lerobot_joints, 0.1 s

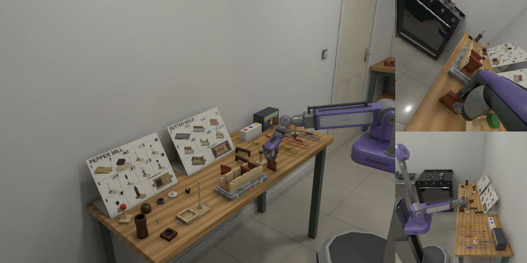R joints -27 81 30 32 -60 -61, 510 342 922, 0 -1 -100, 23 97 -1, 5, tips 16 37 123, 22 57 122, 4 57 123, -8 31 78, -18 32 71. Torso joints 699. Base. Camera -353 1833 1865, 63 -66 -40, -74 -67 -5
{"j1.pos": -27.1, "j2.pos": 81.5, "j3.pos": 30.0, "j4.pos": 31.8, "j5.pos": -59.9, "j6.pos": -60.8, "grip.pos": 6, "thumb_x.pos": 15.7, "thumb_y.pos": 36.6, "thumb_z.pos": 122.6, "index_x.pos": 21.8, "index_y.pos": 56.9, "index_z.pos": 121.6, "middle_x.pos": 4.3, "middle_y.pos": 57.0, "middle_z.pos": 123.2, "ring_x.pos": -8.3, "ring_y.pos": 31.3, "ring_z.pos": 77.9, "little_x.pos": -18.4, "little_y.pos": 31.8, "little_z.pos": 70.6, "t1.pos": 698.8, "forward.pos": 0.0, "left.pos": 0.0, "turn_left.pos": 0.0}

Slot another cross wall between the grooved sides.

{"j1.pos": -27.1, "j2.pos": 81.5, "j3.pos": 30.0, "j4.pos": 31.8, "j5.pos": -59.9, "j6.pos": -60.8, "grip.pos": 0, "thumb_x.pos": 16.7, "thumb_y.pos": 50.0, "thumb_z.pos": 117.0, "index_x.pos": 21.1, "index_y.pos": 46.6, "index_z.pos": 118.8, "middle_x.pos": 4.6, "middle_y.pos": 52.9, "middle_z.pos": 120.9, "ring_x.pos": -8.3, "ring_y.pos": 31.1, "ring_z.pos": 77.4, "little_x.pos": -18.1, "little_y.pos": 32.0, "little_z.pos": 71.0, "t1.pos": 698.9, "forward.pos": 0.0, "left.pos": 0.1, "turn_left.pos": 0.0}
